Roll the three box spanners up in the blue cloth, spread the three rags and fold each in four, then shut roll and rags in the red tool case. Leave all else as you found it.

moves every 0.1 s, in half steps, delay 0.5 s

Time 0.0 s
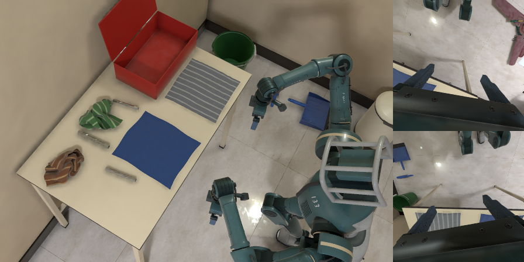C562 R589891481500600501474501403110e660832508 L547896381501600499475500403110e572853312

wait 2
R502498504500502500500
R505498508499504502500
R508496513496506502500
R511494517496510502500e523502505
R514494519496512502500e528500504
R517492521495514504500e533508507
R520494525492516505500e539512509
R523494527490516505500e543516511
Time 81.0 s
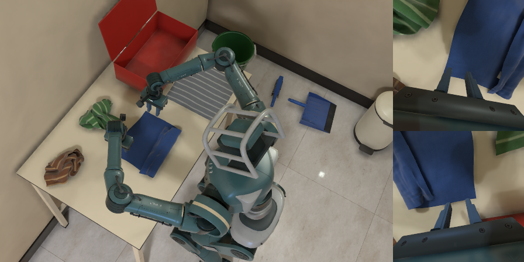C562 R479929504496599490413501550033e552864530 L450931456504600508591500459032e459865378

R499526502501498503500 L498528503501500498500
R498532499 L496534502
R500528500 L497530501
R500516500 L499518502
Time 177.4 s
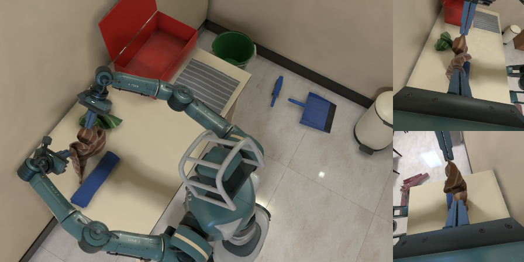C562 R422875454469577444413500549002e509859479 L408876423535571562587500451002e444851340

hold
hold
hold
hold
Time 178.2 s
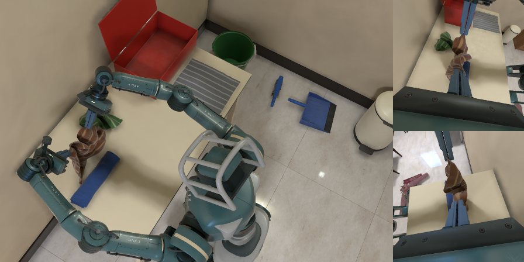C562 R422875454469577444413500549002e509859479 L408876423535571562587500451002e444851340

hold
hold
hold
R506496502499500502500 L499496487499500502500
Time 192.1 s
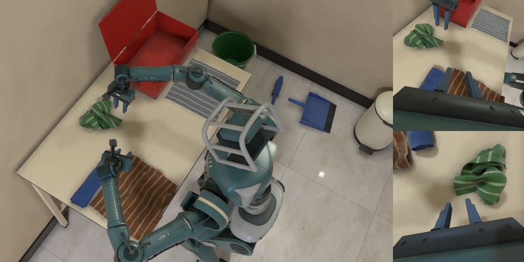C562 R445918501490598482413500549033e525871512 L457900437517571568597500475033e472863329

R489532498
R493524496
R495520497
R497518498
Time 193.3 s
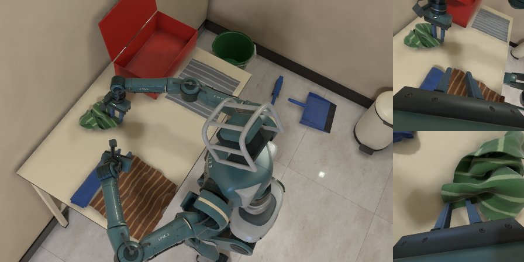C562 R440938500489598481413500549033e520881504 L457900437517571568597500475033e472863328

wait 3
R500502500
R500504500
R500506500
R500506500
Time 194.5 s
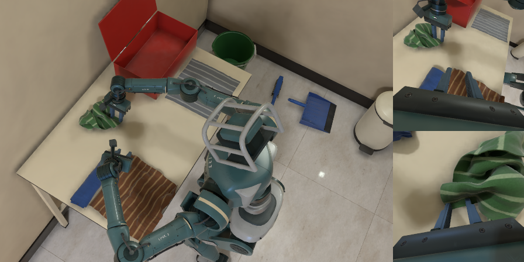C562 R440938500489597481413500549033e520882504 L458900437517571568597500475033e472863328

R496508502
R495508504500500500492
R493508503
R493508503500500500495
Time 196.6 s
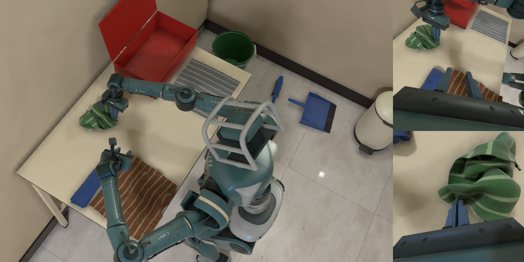C562 R437936501489597480413500549002e516881492 L458896437517571568597500475033e472860328

R500460500e500460500 L500460500e500460500
R500460500e500460500 L500462500e500460500
R500462500e500460500 L500462500e500460500
R500460500e500460500 L500460500e500460500
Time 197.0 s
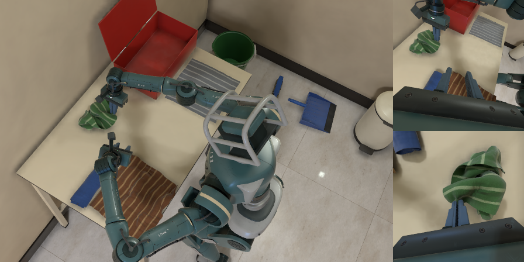C562 R437925501489597480413500549002e516871493 L457885437517571568597500475033e472851329

R500462500e500462500 L500462500e500460500
R500464500e500462500 L500464500e500462500
R500462500e500460500 L500460500e500460500
R500462500e499460497 L500462500e500460500
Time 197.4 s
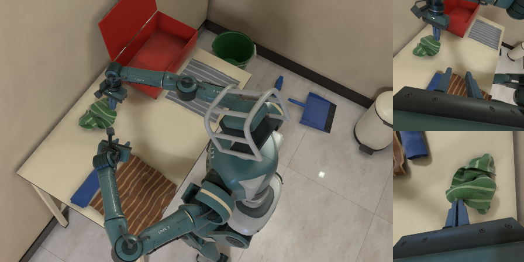C562 R437916501489597480413500549002e516862493 L457876437517571568597500475033e472841329

R500472500e499466497 L500472500e500462500
R500486500e499480497 L500486500e500478500
Re500494500
hold
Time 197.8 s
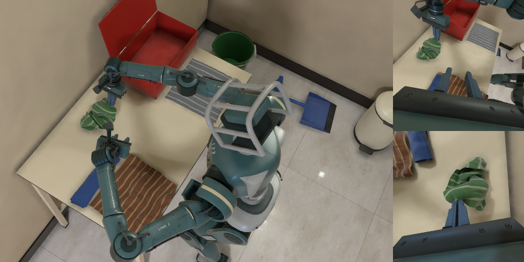C562 R437907501489597480413500549002e516853493 L457867437517571568597500475033e472833329

hold
hold
hold
hold
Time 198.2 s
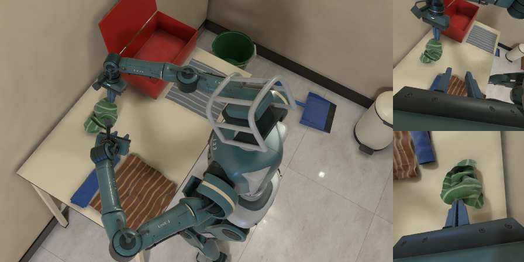C562 R437902501489597480413500549002e516846492 L458862437517571568597500475033e472825328

R504488501497500501500 L502508501503500499500
R514476500496502502500 L504516505506500499500
R522470500495502504500 L505522508506498499500
R524464499492500505500 L503524509506498499500
R524458496490498505500 L503528509508498498500
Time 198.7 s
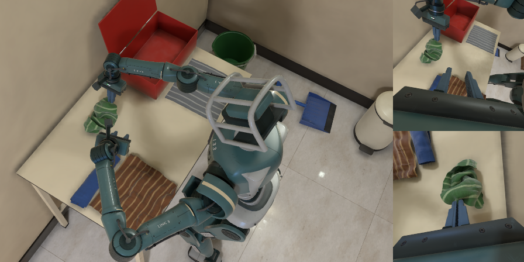C562 R437902501489597480413500549002e516846492 L457862437517571568597500475033e472825328

R527454496491500503500 L503532509508498498500
R527454499491500503500 L505532510508498498500
R527456499490500505500 L505530510508498498500
R527456499490500505500 L505530510508498498500
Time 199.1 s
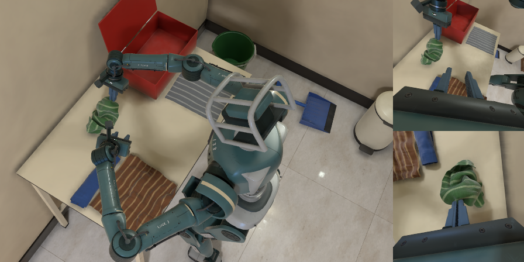C562 R440898502487597478413500550002e521843506 L458865438517569571597500476033e472827328

R527454499491500503500 L505530510508498498500
R526454500491500503500 L503530509508498498500
R526456500491500503500 L503530509508498498500
R526456500490500505500 L505530510508500498503
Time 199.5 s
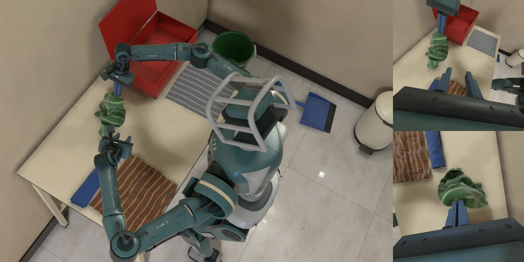C562 R445888501484594472413500550002e529839518 L459872440517564575597501477033e471831328

R526456500490500505500 L505530510508500498500
R529456500490500505500 L503530509508498498500
R529456500492500505500 L503530509508498498500
R528456501490500505500 L505530510508498498500
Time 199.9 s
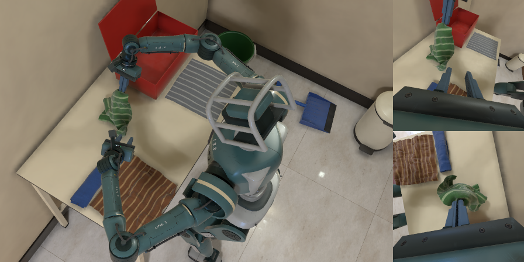C562 R451878501480592465413500550002e536836526 L460879442517559579598500479033e470834328

R529458503490498505500 L505532510508498498500
R529458503490498505500 L505532510508498498500
R529456503490500505500 L505530510510498499500
R529458503490500505500 L505530510509498497500
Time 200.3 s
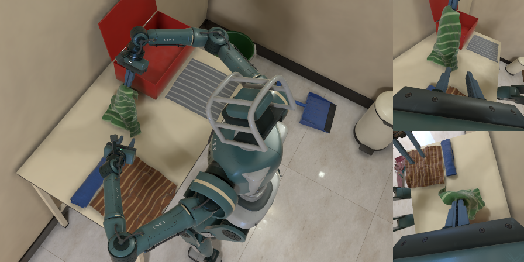C562 R457868501476588458413500550002e543834532 L461886445517553583598500480036e469839329

R529458503490500505500 L505530510509498497500
R529456503490500505500 L503530509508498498500
R529456503490500505500 L503530509508498498500
R528458501490500505500 L506530509508498498500
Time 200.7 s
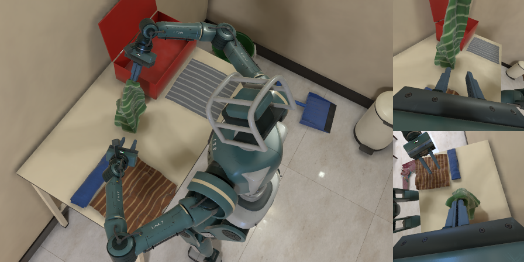C562 R464859501472583452413500549002e550833536 L462893447516548586598500481036e469844330

R518476502 L504518505
R504492501
hold
L500502500
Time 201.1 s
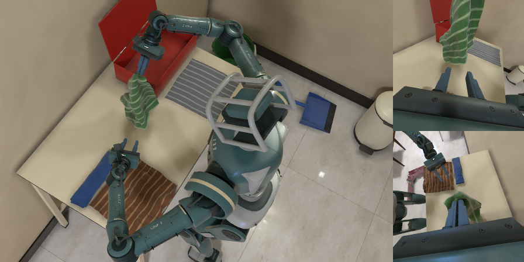C562 R471849502469578446413500550002e557832540 L463899449516541590598500483036e469852331

hold
L500500500
R500500500
hold
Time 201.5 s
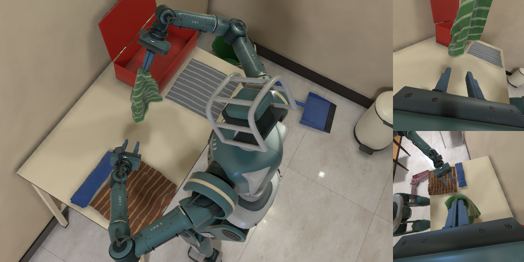C562 R475843502467575442413500550002e560832542 L464903450515538591599500484036e469858331

hold
hold
hold
hold
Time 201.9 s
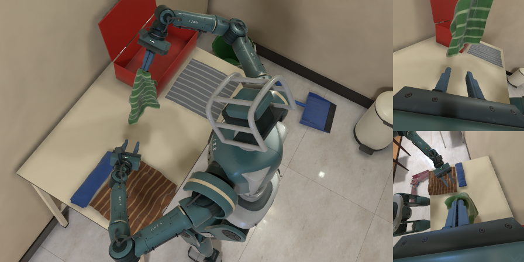C562 R474843502467575442413500550002e560832542 L464903450515538591599500483036e469858331

hold
hold
hold
hold
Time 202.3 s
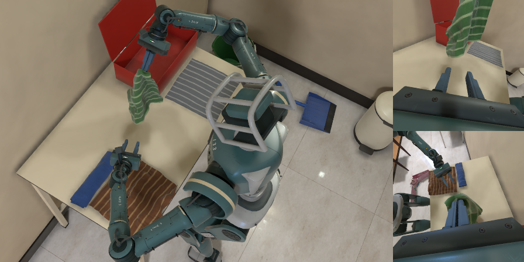C562 R474843502467575442413500550002e560832542 L464903450515538591599500483036e469858331

hold
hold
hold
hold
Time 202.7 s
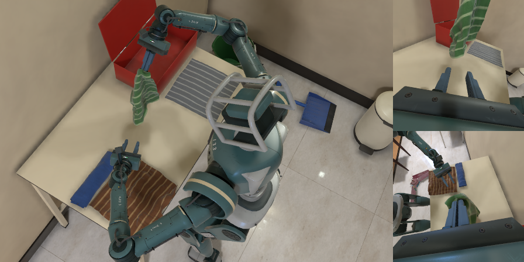C562 R474843502467575442413500550002e560832542 L464903450515538591599500483036e469858331

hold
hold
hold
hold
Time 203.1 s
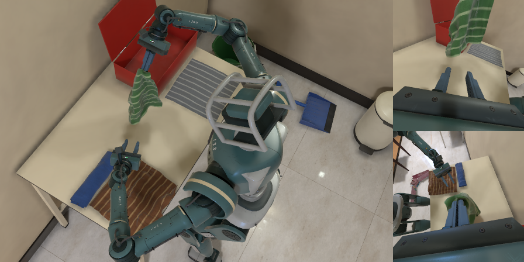C562 R474843502467575442413500550002e560832542 L464903450515538591599500483036e469858331

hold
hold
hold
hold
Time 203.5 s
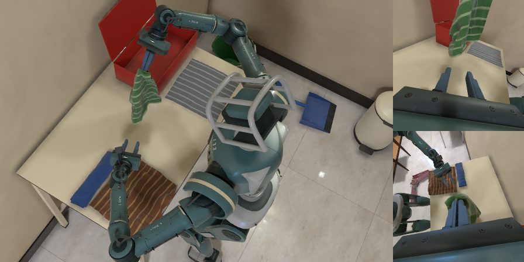C562 R474843502467575442413500550002e560832542 L464903450515538591599500483036e469858331

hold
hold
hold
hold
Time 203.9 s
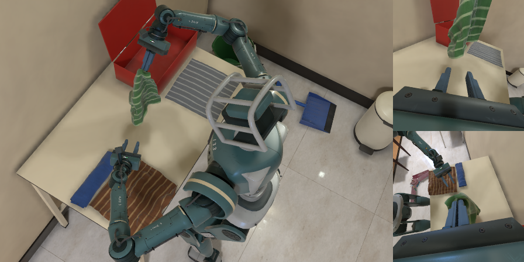C562 R474843502467575442413500550002e560832542 L464903450515538591599500483036e469858331

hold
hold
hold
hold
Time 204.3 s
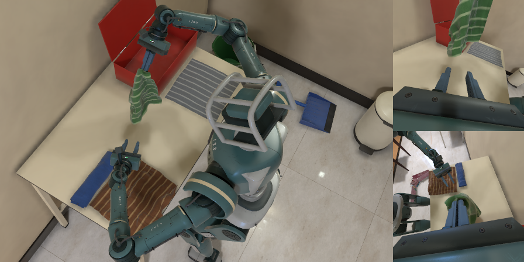C562 R474843502467575442413500550002e560832542 L464903450515538591599500483036e469858331

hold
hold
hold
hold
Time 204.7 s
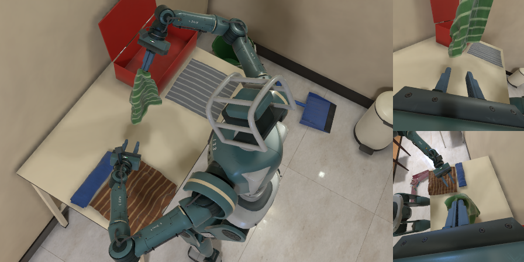C562 R474843502467575442413500550002e560832542 L464903450515538591599500483036e469858331

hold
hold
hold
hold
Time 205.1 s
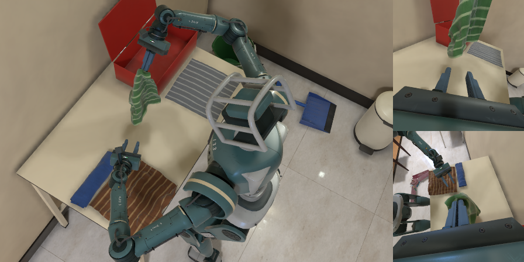C562 R474843502467575442413500550002e560832542 L464903450515538591599500483036e469858331

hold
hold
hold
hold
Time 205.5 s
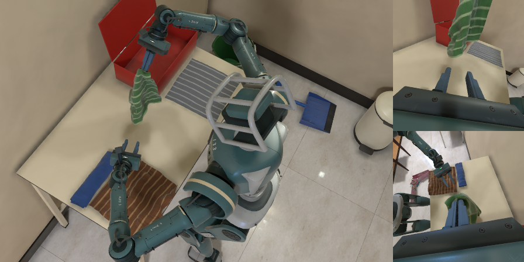C562 R474843502467575442413500550002e560832542 L464903450515538591599500483036e469858331

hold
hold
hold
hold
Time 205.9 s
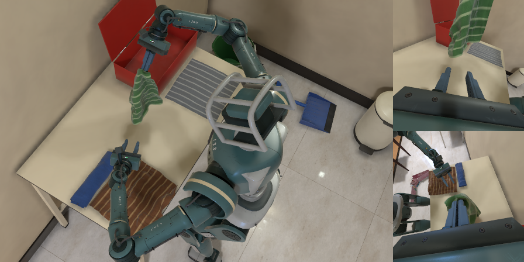C562 R474843502467575442413500550002e560832542 L464903450515538591599500483036e469858331

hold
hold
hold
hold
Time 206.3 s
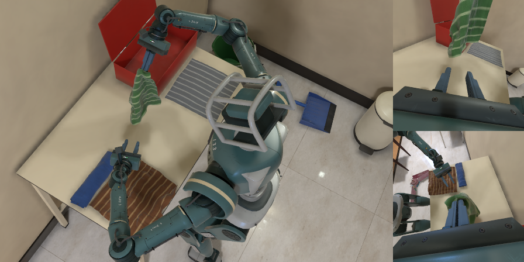C562 R474843502467575442413500550002e560832542 L464903450515538591599500483036e469858331

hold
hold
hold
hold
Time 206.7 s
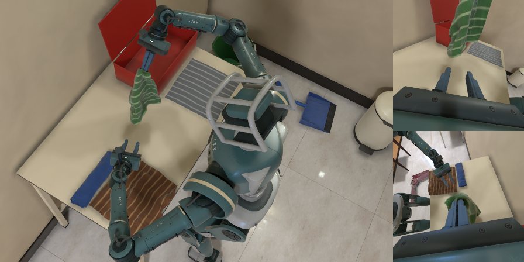C562 R474843502467575442413500550002e560832542 L464903450515538591599500483036e469858331

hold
R498500499500510500500 L502500501503498499500
R494502498500522500500 L505500503
R494502498499526502500 L506500502503496499500
R495502497499526502500 L506500502503496499500
R495500497500526500500 L506500502503496499500
R492500497500526500500 L505500503503496499500
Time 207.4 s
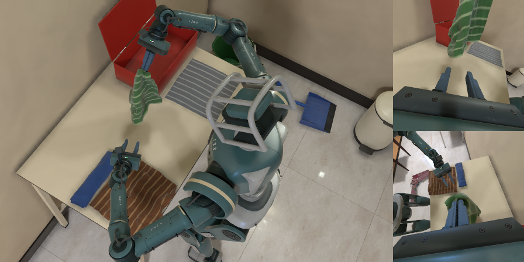C562 R474843502467575442413500550002e560832542 L464903450515538591599500483036e469858331

R493502500500526500500 L505500503502496501500
R496502499500526500500e515486503 L505500503503496502500
R495502497500526500500 L505500503504496501500
R494502498500526500500 L506500502503496499500
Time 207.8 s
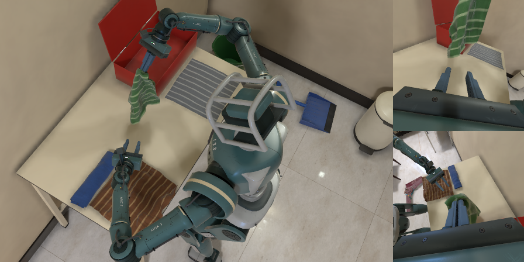C562 R473844501457574449424500565002e564831543 L465903451513536592599500486036e470859331

R496502499500526500500 L506500502503496499500
R496500499500526500500 L506500502503496499500
R496502499500526500500 L506500502503496499500
R494502498502524501500 L505500503
